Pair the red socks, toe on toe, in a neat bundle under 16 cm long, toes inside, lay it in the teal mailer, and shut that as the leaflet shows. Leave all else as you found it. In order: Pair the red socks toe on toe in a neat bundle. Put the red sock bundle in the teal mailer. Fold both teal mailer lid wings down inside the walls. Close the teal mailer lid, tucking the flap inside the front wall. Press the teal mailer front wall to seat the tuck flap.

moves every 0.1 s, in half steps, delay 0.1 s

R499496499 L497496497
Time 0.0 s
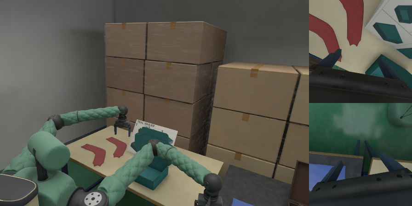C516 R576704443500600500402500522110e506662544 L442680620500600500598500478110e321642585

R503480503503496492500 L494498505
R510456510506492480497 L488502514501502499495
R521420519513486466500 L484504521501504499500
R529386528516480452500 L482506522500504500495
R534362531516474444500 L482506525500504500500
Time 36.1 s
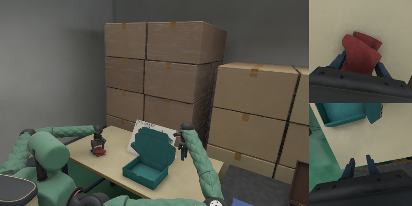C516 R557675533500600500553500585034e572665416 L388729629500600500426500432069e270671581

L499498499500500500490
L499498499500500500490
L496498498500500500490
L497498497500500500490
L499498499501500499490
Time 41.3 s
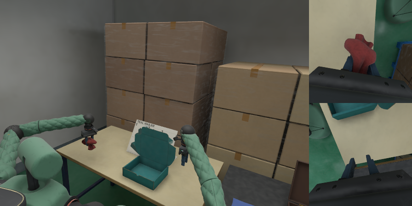C516 R556675518500600500553500585034e571665402 L379695602499600500426499432033e260655560

hold
hold
hold
B498500500
B496499500
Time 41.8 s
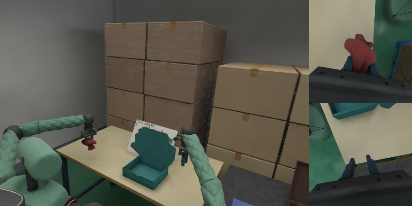C516 R556675517500600500553500585034e571665401 L379695601499600500426499432033e260655559

B495499500
B494499500
B493499500
B492499500
B491499500
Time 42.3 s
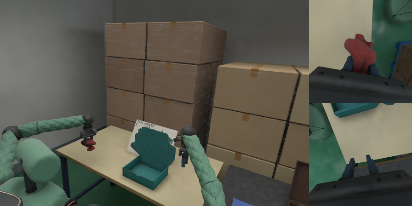C516 R556675514500600500553500585034e570665398 L378694598499600500426499432033e260655556

B490499500
B490499500
B489498500
B489498500
L499498499 B489499500
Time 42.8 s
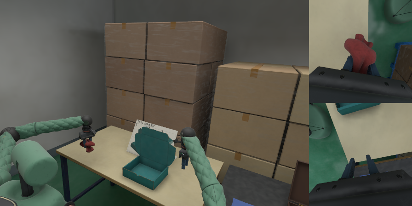C516 R555675509500600500553500585034e570665393 L378694593499600500426499432033e260655551

B489499500
B489499500
B490499500
B491499500
B492498500
